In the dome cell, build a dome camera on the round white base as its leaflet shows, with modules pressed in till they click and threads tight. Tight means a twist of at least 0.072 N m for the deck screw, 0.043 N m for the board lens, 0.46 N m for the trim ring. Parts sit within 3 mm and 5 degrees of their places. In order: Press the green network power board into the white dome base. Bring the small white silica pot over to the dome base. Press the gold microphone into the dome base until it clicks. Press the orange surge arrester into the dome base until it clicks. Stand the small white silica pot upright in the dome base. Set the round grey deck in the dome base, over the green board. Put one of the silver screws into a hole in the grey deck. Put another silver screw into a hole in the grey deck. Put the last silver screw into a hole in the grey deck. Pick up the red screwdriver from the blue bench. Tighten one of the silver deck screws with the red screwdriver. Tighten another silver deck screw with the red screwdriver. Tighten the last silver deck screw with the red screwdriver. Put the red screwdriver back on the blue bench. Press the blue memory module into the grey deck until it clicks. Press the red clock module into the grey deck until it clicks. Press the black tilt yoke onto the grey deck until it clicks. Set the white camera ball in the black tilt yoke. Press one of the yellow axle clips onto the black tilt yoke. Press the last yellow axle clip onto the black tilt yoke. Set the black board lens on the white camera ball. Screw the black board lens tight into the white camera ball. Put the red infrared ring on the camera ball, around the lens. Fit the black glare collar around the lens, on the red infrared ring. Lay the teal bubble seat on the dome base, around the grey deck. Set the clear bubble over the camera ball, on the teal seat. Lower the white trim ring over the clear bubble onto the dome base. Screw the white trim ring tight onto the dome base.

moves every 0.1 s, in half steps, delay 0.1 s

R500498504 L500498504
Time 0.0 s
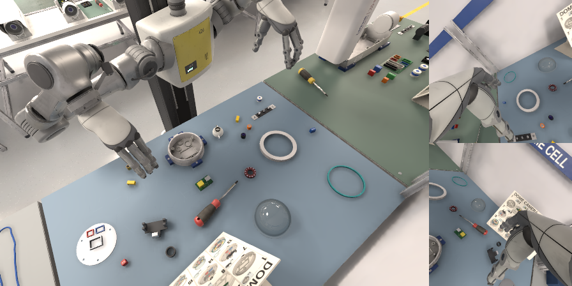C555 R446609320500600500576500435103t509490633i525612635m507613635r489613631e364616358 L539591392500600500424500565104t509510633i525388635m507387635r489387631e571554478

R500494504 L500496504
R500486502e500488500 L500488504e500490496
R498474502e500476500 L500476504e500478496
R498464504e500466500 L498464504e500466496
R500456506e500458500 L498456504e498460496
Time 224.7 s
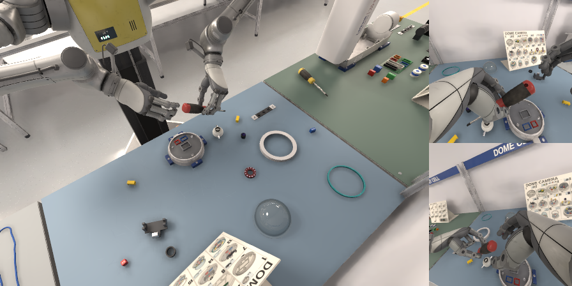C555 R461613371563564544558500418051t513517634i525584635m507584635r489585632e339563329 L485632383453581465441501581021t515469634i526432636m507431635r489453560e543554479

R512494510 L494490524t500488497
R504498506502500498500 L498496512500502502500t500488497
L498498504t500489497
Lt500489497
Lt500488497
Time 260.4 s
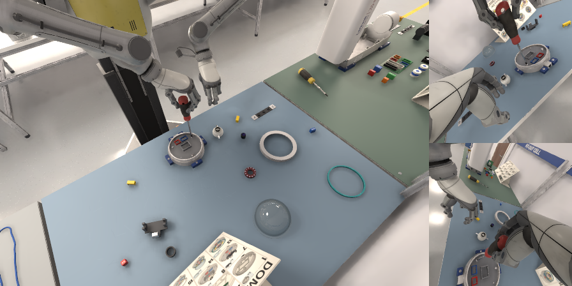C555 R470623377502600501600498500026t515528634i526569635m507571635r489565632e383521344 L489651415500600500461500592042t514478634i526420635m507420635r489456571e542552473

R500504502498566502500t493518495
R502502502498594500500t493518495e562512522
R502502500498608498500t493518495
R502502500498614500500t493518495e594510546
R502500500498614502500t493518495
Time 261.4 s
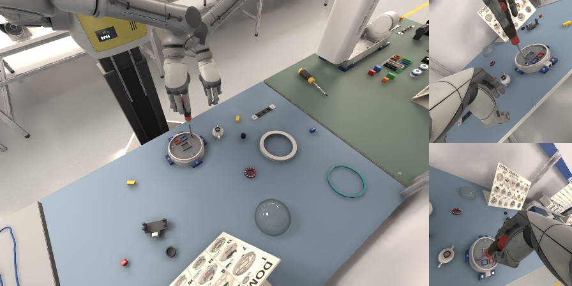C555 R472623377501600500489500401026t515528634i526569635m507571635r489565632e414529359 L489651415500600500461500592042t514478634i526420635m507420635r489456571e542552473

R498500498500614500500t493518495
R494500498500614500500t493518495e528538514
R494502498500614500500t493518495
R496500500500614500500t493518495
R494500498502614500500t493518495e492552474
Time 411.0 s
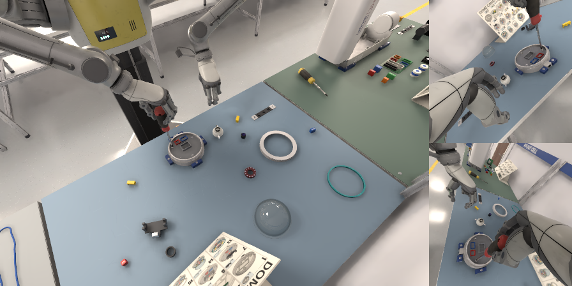C555 R453623365502600500600498501026t515528634i525569635m507571635r489565632e365517341 L488651415500600500461500592042t514478634i526420635m507420635r489456571e542552473

Rt496518495m500495498
Rt496518495
Rt495518495
Rt495518495
Rt495518495
R496502502500502502500t495518495
R496504502500518502500t495518495e504514494
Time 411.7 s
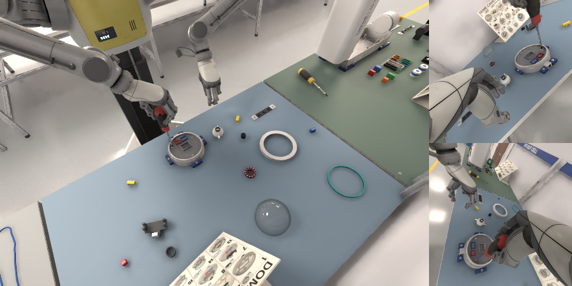C555 R453623365502600500600498501026t515528634i525569635m507571635r489565632e365517341 L488651415500600500461500592042t514478634i526420635m507420635r489456571e542552473

R498506502500540500500t495518495
R498506502500564500500t495518495
R500504500498590500500t495518495
R502502498498608500500t495518496e580524506
R504502500498614500500t495518495
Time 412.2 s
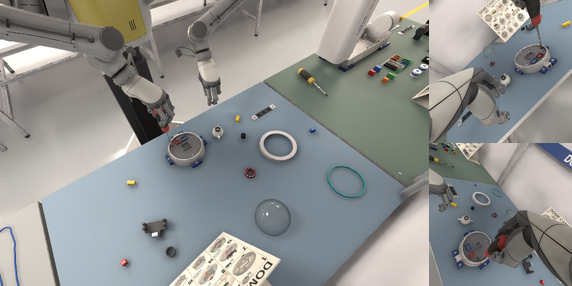C555 R453623365501600500586500449026t515528634i525569635m507570635r489565632e368523339 L488651415500600500461500592042t514478634i526420635m507420635r489456571e542552473

R502502502496614500500t496518495
R500502500496614502500t496519495e612520534
R498502500498614502500t495518495
R496502500498614502500t495518495
R496502498498614502500t495518495
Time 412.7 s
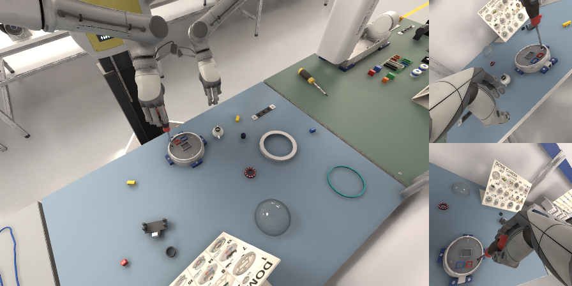C555 R454623365500600500500500400026t515528634i525569635m507570635r489565632e393527345 L489651415500600500461500592042t514478634i526420635m507420635r489456571e542552473

R496502498498614502500t495518495e556542518
R496502498500614502500t495518495e544534516
R496502500500614500500t495518495e536520518
R496502498500614500500t495518495e524520510
R494502498500614500500t495518495
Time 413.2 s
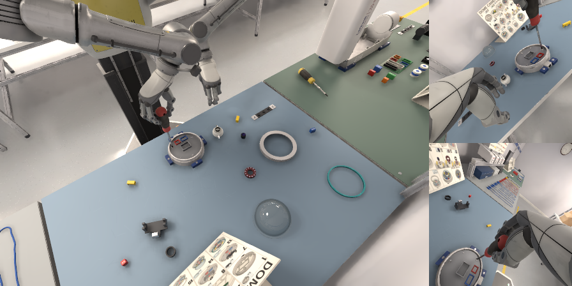C555 R454624364499600500414499449026t515528634i525569635m507570635r489565632e406535350 L489651415500600500461500592042t514478634i526420635m507420635r489456571e542552473

R494502498500614500500t495518495
R494502498502614500500t495518495
R494502500502614500500t495518495e462538466
R492502500502614500500t495518495
R492502502502614498500t495518495
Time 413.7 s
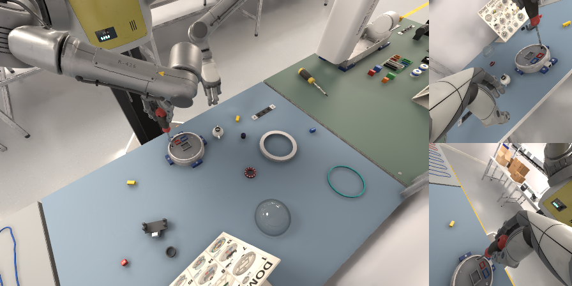C555 R453624364499600500412499547026t515528634i525569635m507570635r489565632e402544345 L488651415500600500461500592042t514478634i526420635m507420635r489456571e542552473

R492502502502614498500t495518495
R494502500502614498500t495518495
R494502502502614498500t495518495
R494502502502616498500t495518495
R494502502502616498500t495518495
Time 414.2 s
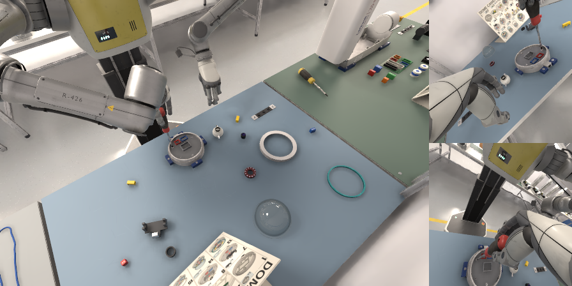C555 R453624365500600500495500600026t515528634i525569635m507570635r489565632e380546334 L488651415500600500461500592042t514478634i526420635m507420635r489456571e542552473

R496502502502616498500t495518495
R498502504502614496500t495519495
R498502504502614496500t495519495
R498504506502614496500t495519495
R500502506502604498500t495519495
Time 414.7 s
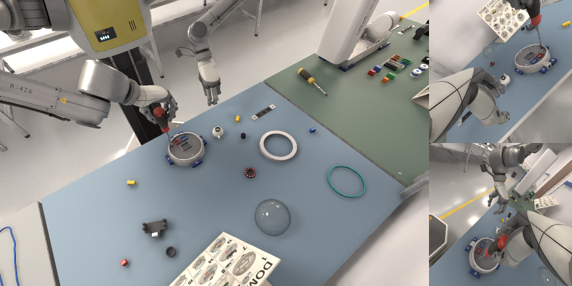C555 R453624365500600500584500554025t515528634i525569635m507570635r489565632e359536333 L488651415500600500461500592042t514478634i526420635m507420635r489456571e542552473

R500502506500588498500t495519495
R500502500498562498500t495519495e576404566
R498500498498532498500t495518495
R494502496t495518495
Rt495518495
